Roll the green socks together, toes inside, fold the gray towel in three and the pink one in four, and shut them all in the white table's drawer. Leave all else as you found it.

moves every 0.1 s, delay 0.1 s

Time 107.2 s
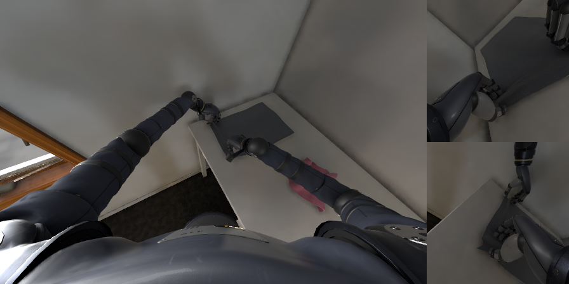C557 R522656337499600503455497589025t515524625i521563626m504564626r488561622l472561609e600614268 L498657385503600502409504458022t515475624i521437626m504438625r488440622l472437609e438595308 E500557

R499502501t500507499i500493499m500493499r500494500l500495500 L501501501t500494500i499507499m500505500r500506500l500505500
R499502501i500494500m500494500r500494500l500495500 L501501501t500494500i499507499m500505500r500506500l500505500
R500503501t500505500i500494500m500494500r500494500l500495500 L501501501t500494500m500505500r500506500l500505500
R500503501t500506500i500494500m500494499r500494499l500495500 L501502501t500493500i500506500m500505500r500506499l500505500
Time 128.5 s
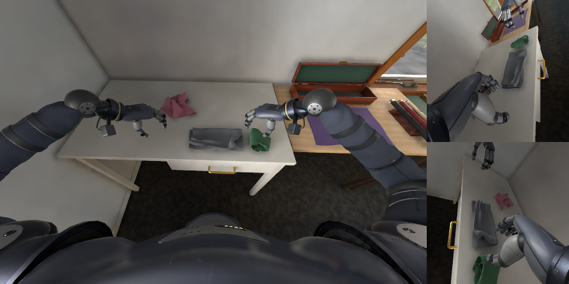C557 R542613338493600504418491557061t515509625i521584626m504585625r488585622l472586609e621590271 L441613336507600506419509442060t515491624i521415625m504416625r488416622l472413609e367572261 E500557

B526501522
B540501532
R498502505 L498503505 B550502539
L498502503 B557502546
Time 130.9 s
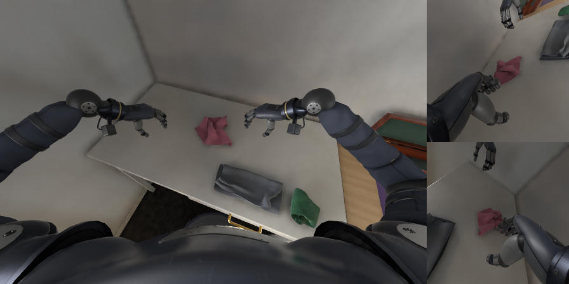C557 R540615339493600504415491552059t515510625i521583626m504584625r488584622l472585609e619591273 L443614338508600506416509446059t515490624i521416625m504417625r488417622l472415609e368575264 E500557

R478530517500477499500t500504500i500496500m500496500r500497500 L534530525500521501500t500501500i499500500m500501500r500503500
R478529515500477500500t500502499i500498499m500499499 L534529523500521501500t500495500i500503500m500501500
R478529514500477500500t501508499i500495499m500497499 L533528521501521501500t500498500i500502500m500502500
R478529514501477499500t500502500i500498500m500499500r500499500 L534528522501521501500t500495500i500503500
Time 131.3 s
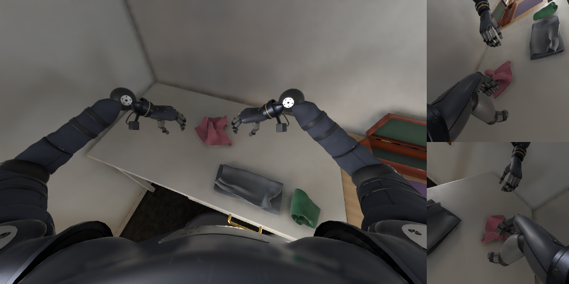C557 R531628345493600501402493521048t515515625i521578626m504578625r488579622l472580609e607597282 L458628348507600502404507475051t515486625i521420625m504421625r488422622l472420609e383588281 E500557

R478529516501478499500t500506500i500496500m500497500 L534529523500520501500t500499500i500501500m500501500
R478529516500478499500t500497500i500501500m500501500 L534529523500520502500
R480527514500479499500m500501500 L531526521501519501500t500501500
R487516508501487500500 L519516513501512501500
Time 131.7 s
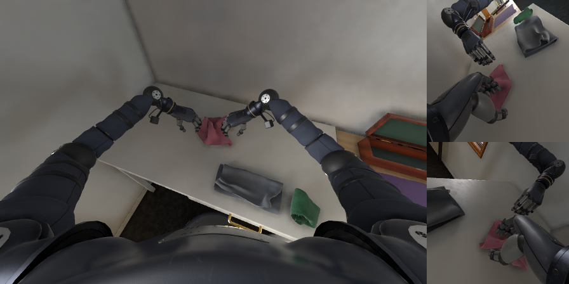C557 R520642352494600498402494483042t515519624i521575625m504576625r488578622l472580609e587600297 L474642359506600499401506509045t515483625i521423625m504423625r488422622l472420609e409594299 E500557

R496505502501495500500t500499500
hold
R500499499 L499499499
hold
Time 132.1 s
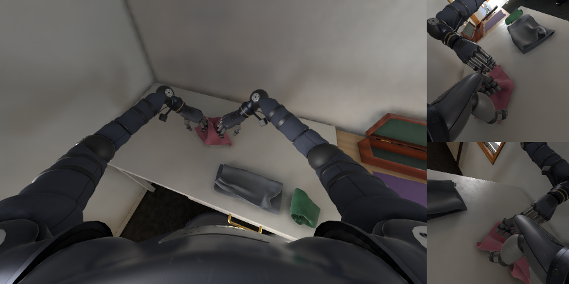C557 R518645354495600498403494475046t515516624i521577625m504577625r488578622l472580609e585599298 L477644361505600500401505516046t515484625i521423625m504422625r488422622l472420609e412594302 E500557

R500503501
R500514500
R500526499
R500528499
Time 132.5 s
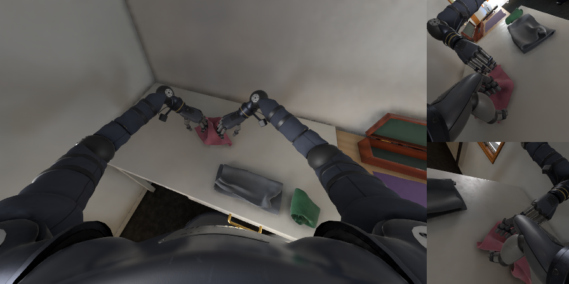C557 R518647354495600498403494475046t515516624i521577625m504577625r488578622l472580609e584600298 L477645361505600500401505516046t515484625i521423625m504422625r488422622l472420609e412593301 E500557

R500523500
R500514499
hold
hold
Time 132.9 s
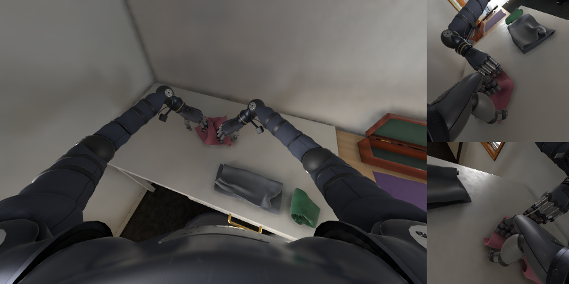C557 R518657353495600498403494475046t515516624i521577625m504577625r488578622l472580609e582603296 L477645361505600500401505516046t515484625i521423625m504422625r488422622l472420609e412594301 E500557

Ri501501500
Rt500504500i500497500m500497500r500496500l500494500
Rt500505500i500496500m500496500r500495500l500493500
R499501500i500496500m500496500r500495500l500494500
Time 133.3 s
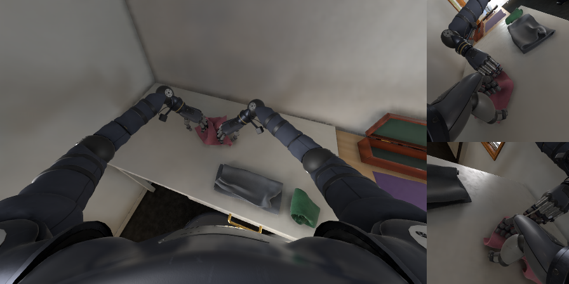C557 R518657353495600498403495475042t515518624i521575625m504575625r488575622l472575609e582603297 L477645361505600500401505516046t515484625i521423625m504422625r488422622l472420609e412594301 E500557

Rt500504500i500496500m500496500r500495500l500494500
R498501499t500504500i500496500m500496500r500495500l500495500
Rt500504500i500496500m500496500r500495500l500494500
Rt500504500i500496500m500496500r500495500l501495500
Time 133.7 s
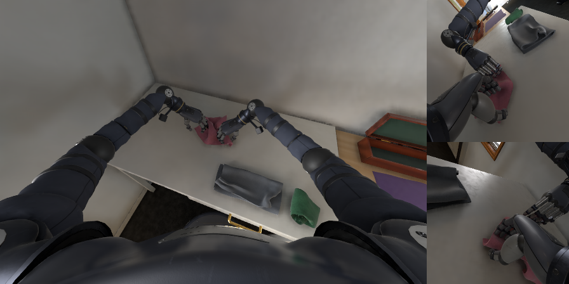C557 R517657353495600498403494475035t515521624i521570625m504571625r488570622l472569609e582603297 L477644361505600500401505516046t515484625i521423625m504422625r488422622l472420609e412594301 E500557

R499501500t500505500i500496500m500496500r500495500l501495500
Rt500505500i500496500m500496501r500495500l500496500
R499501499t500505500i500496500m500496501r500494500l500496500
R499501499t500505500i500496500m500496500r500494500l500496500
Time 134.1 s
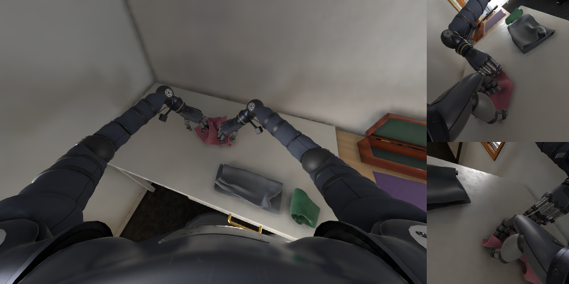C557 R516657353495600498403494475024t515526624i521565625m504565625r488563622l472562609e581603297 L477644361505600500401505516046t515484625i521423625m504422625r488422622l472420609e412594301 E500557

Rt500505500i500496500m500495500r500494500l500496500
R500502500t500505500i500496500m500495500r500494500l500496500
R499502500t500505500i500496500m500496500r500494499l500496500
Rt500505500i500496500m500495500r500494499l500496500
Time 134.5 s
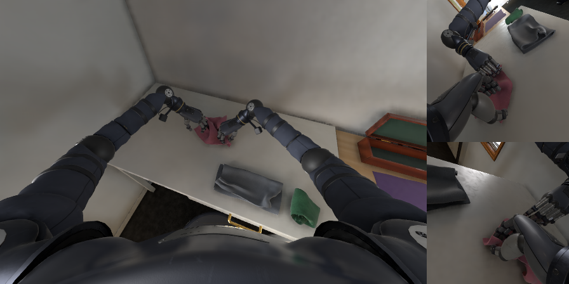C557 R516657353494600498403494475015t515531625i521561625m504560625r488557622l472558609e581603297 L477644361505600500401505516046t515484625i521423625m504422625r488422622l472420609e412594301 E500557

R500501500t500505500i500496500m500496500r500494500l500496500
Rt500506499i500495500m500496500r500495500l500496500
R500502499t500507499i500495500m500495500r500495500l500495500
Rt500507499i500494500m500495500r500495499l500495500
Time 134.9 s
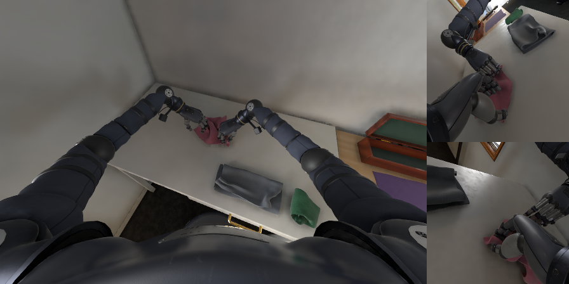C557 R515657353494600498403494475007t515534625i521557626m504556625r487551622l472553609e581603297 L477644361505600500401505516046t515484625i521423625m504422625r488422622l472420609e412594301 E500557

Rt500502500i500493500m500495500
R501502500i500493499m500494500
Ri500492498m500494499
Rt501509498i500495499m500498499
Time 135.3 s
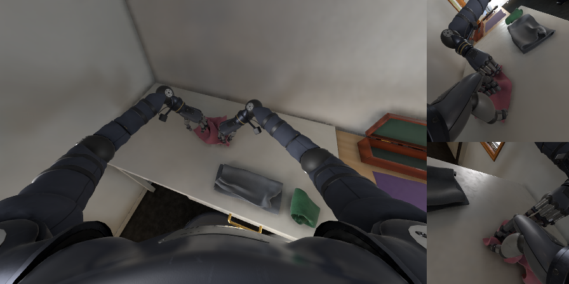C557 R515657353494600499403494475005t515532626i521553626m504552626r487547622l472549609e581604297 L477644361505600500401505516046t515484625i521423625m504422625r488422622l472420609e412594301 E500557

R503502500t501518495i500492497m501497497
R508493497t502524492i499490496m501495497
R514481494t502526491i499489495
R516473493
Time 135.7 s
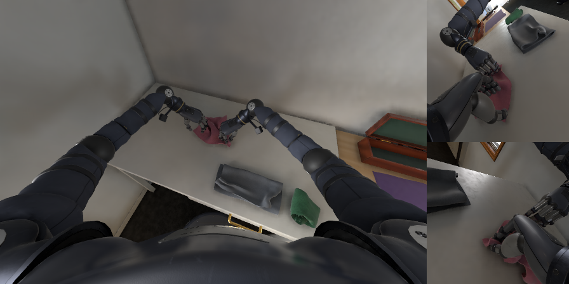C557 R518653351495600498403495475003t515533626i521550625m504551625r487547621l472549609e585603295 L477645361505600500401505516046t515484625i521423625m504422625r488422622l472420609e412594301 E500557

R516472493
R515473492m500494497
R514474493
R509483496
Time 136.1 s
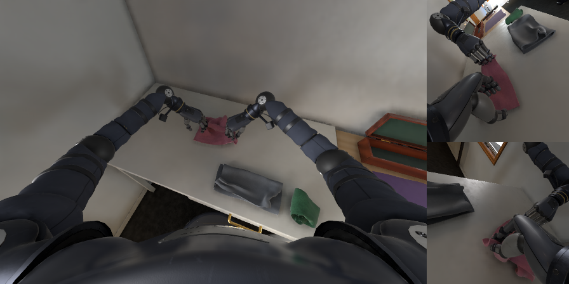C557 R524643349495600499403495475003t515533626i522549625m504551626r487547621l472549609e591601294 L477644361505600500401505516046t515484625i521423625m504422625r488422622l472420609e412594301 E500557

hold
R501500499
R500500500
hold
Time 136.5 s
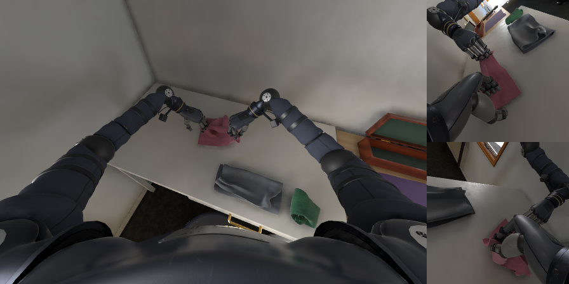C557 R525640348495600498403494475003t515533626i522549625m504551626r487547621l472549609e593599293 L477644361505600500401505516046t515484625i521423625m504422625r488422622l472420609e412594301 E500557

hold
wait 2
R499500501
hold
R500500500
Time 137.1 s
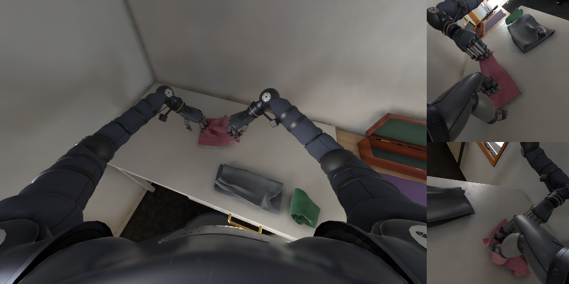C557 R525640348495600498403494475003t515533626i522549625m504551626r487547621l472549609e593599294 L477644361505600500401505516046t515484625i521423625m504422625r488422622l472420609e412594301 E500557

hold
L508503496500499500500t500503500i500497500m500497500r500497500l500497500
L522510488500496501500
L529516484500494501500
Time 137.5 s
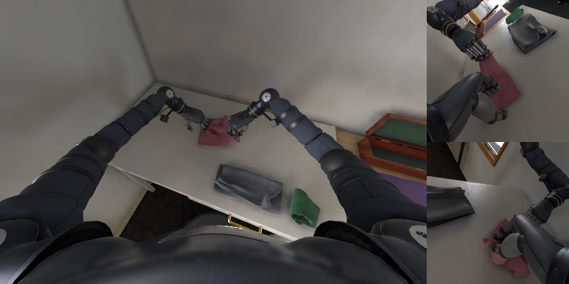C557 R525640348495600498403494475003t515533626i522549625m504551626r487547621l472549609e593599294 L480646360505600500401505515048t515485625i521422625m504421625r488421622l472418609e413594301 E500557

L524519487500495501500
L514521492500497500500e505507497
L506521497
L500517500
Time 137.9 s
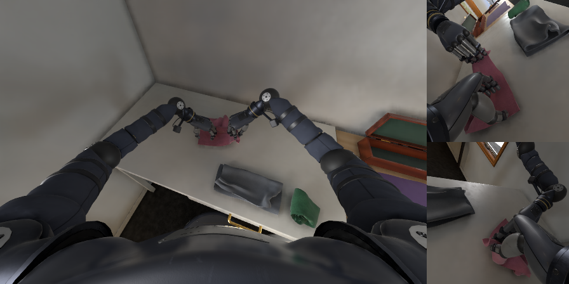C557 R525640348495600498403494475003t515533626i522549625m504551626r487547621l472549609e593599294 L488655355504600500400504508051t515486625i521420625m504420625r488419622l472417609e415599299 E500557

L500509500
hold
hold
hold
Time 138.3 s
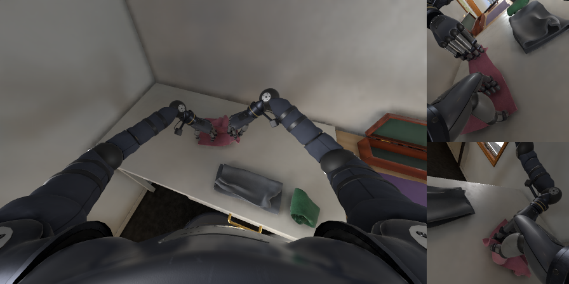C557 R525640348495600498403494475003t515533626i522549625m504551626r487547621l472549609e593599294 L489657356504600500400504508052t515487624i521420625m504420625r488419622l472417609e416600299 E500557

Lt500494500i500505500m500505500r500505500l500505500
L500502500
L501502499i500505500m500505500r500505500l500505500
L502502499t500495500i500505500m500505500r500505500l500505500
L502502500t500495500i500505500m500505500r500505500l500505500
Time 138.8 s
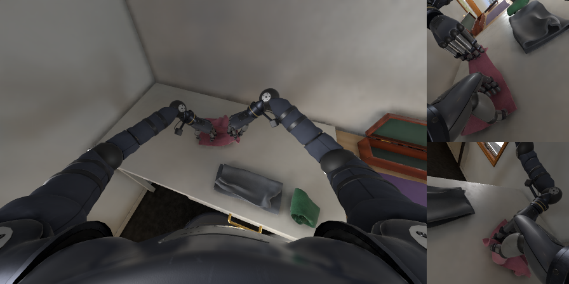C557 R525640348495600498403494475003t515533626i522549625m504551626r487547621l472549609e593599294 L489657355504600500400504508043t515484625i521426626m504426625r488425622l472423609e416600299 E500557

L502502500i500506500m500505500r500506500l500505500
L502502500t500495500i500506500m500505500r500506500l500505500
L502502499t500495500i500506500m500505500r500506500l500505500
L502502499t500494500i500506500m500505500r500506500l500505500
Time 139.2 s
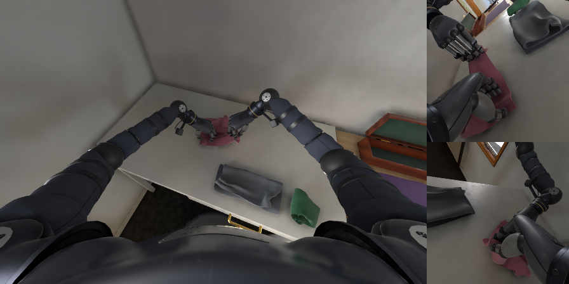C557 R525640348495600498403494475003t515533626i522549625m504551626r487547621l472549609e593599294 L490657355504600500400504508033t514480625i521433626m504432625r488433622l472430609e417600299 E500557

Lt501494500i500506500m500505500r500506500l500505500
L502502500t501493500i500506500m500505500r500506500l500505500
L502502500t501493500i500506500m500505500r500506500l500505500
Lt501492500i500507500m500506500r500506500l500505500
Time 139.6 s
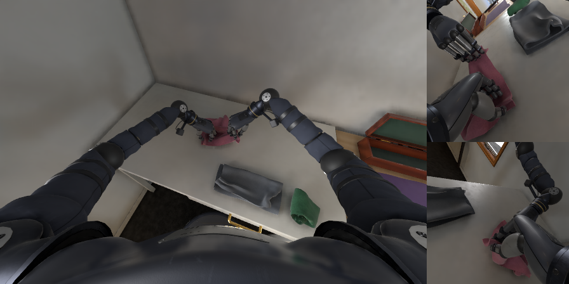C557 R525640348495600498403494475003t515533626i522549625m504551626r487547621l472549609e593599294 L491657355504600500400504508021t515475625i521440626m504438626r488440622l472436609e417600299 E500557

L501502500t500492500i500507500m500506500r500506500l501505500
L502502499t500492499i500507499m500506499r500506500l501505500
Lt500491499i500508499m500506500r500506500l500505500
L502502500t501491499i500507499m500505500r500506499l500505500
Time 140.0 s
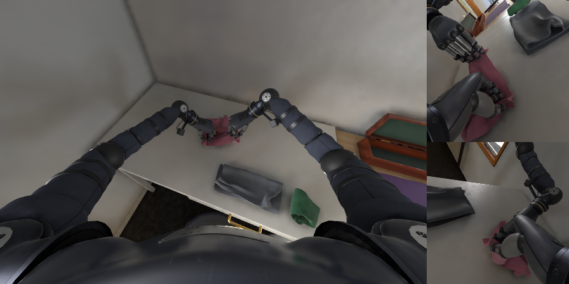C557 R525640348495600498403494475003t515533626i522549625m504551626r487547621l472549609e593599294 L491657355504600500400504508009t514469625i521446626m504444625r488447622l473442609e418600299 E500557

L502502500i500506498m500505500r500505499l500505500
Lt501497499m500506499l500505500
L501502499m500506500r500502500l500505500
Lt502489497i499505498m500501498l500504500
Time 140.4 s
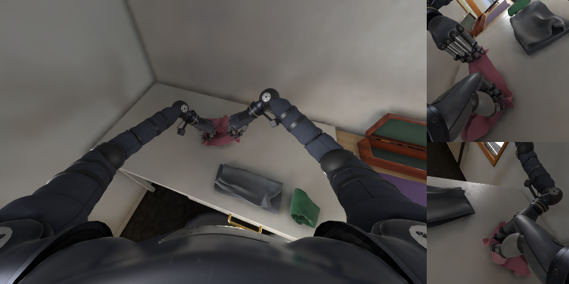C557 R525640348495600498403494475003t515533626i522549625m504551626r487547621l472549609e593599294 L492657355504600500400504508003t514467625i522450625m504450626r488452621l472448609e418600299 E500557

Lt503482495i499507498m500502498
L500502500t503477493i498510496m501503497
hold
L500500500
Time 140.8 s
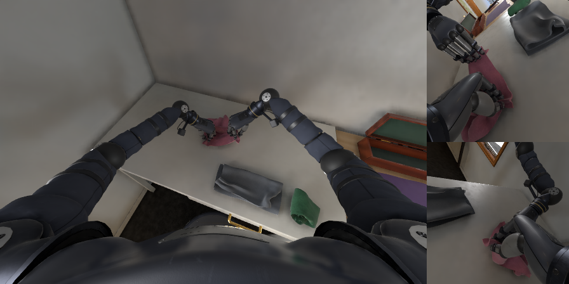C557 R525640348495600498403495475003t515533626i522549625m504551626r487547621l472549609e593599294 L492657355504600500400504508000t513465625i520450626m504449625r488453621l472451609e418600299 E500557

L497491498
L493480497i500511496
L491474497
L492473496
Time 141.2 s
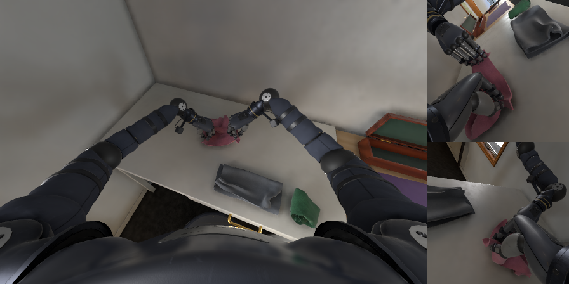C557 R525640348495600498403494475003t515533626i522549625m504551626r487547621l472549609e593599293 L490651354504600500400504508000t513464625i520450626m505449625r488453621l472451609e415599299 E500557

L493474496t503479493
L493476497
L495485499
Li499511496
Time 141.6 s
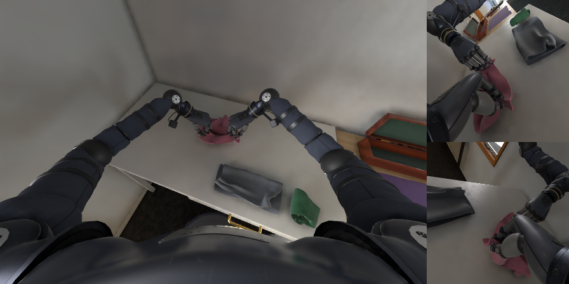C557 R525640348495600498403494475003t515533626i522549625m504551626r487547621l472549609e593599294 L487641353504600500400504508000t514464625i521450626m505449625r488453622l472451609e409595299 E500557

Lm500506497
L501500500
hold
hold
L500500500
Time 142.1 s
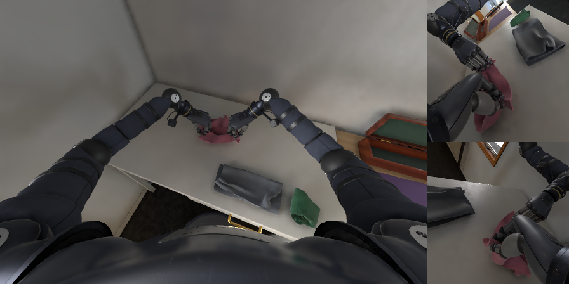C557 R525640348495600498403494475003t515533626i522549625m504551626r487547621l472549609e593599293 L487641353504600500400504508000t514464625i522450626m504449625r488453622l472451609e410595299 E500557

L500500501
hold
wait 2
R494480498501510501500e510495497 L492480495501493499500
R488460496502520501500 L483460490502485498500
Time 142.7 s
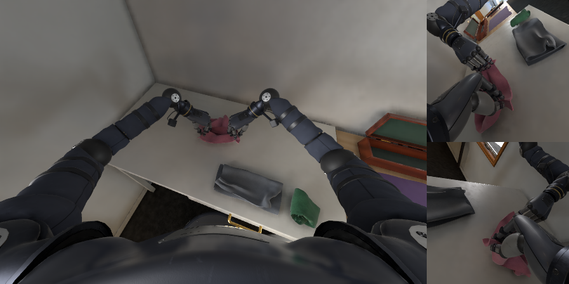C557 R525639348495600498403494477003t515533626i522549625m504551626r487547621l472549609e595599293 L487640353504600500400504507000t514464625i522450626m504449625r488453622l472451609e407594298 E500557

R484451494502523502500 L478451487502482497500
R483452493502523502500 L478452486502482497500
R485454492502523502500 L479453486502482498500e465481483
R485455490502522502500 L479455485502482498500
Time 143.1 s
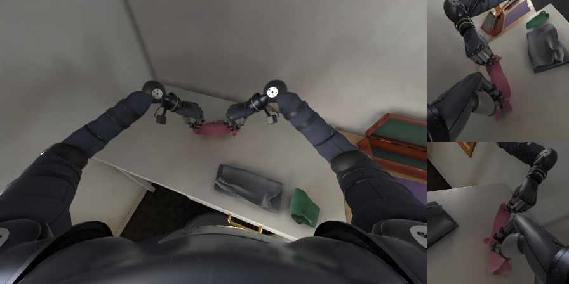C557 R518619346493600504401492510003t514533626i522549625m504551626r487547622l472549609e600595292 L478619348507600505402508481000t514464625i522450626m504449626r488453622l472451609e392588291 E500557

R485456486501516502500 L479456481500488498500
R483457481499509501500 L478457477498494499500
R482460476498503500500 L477460474
R482462473497501500500 L477462472497500500500
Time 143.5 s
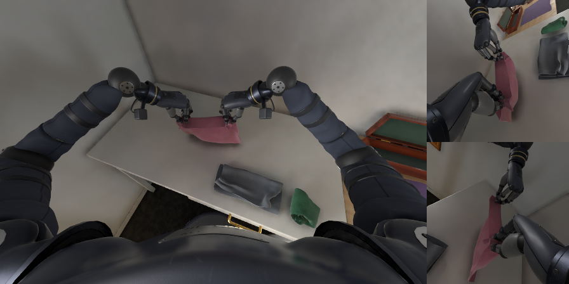C557 R512602341491599507405490529003t513533626i522549625m504552626r487547622l472549609e600592295 L470602341509599507406511466000t513464625i522450626m504448626r488453622l472451609e383581285 E500557

R483463471497500500500 L477463471497500500500
R485465472497500500500 L478466472497500500500
R491478482 L486479482
L495493494
